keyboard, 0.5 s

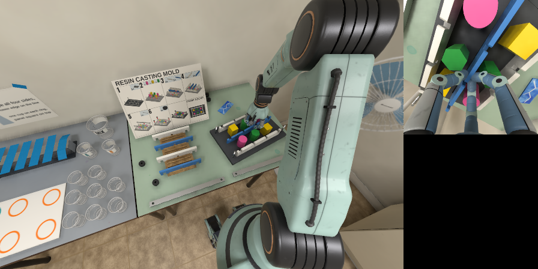R 264 643 477, 6 100 -2, -48 5 88, 5, tips 0 -14 147, 6 6 144, -7 6 144. Base. Camera 1515, 0 84 54, 100 0 0

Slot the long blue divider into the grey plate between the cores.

> z19 thumb 0 -7 0 index 14 4 3 middle -9 2 2
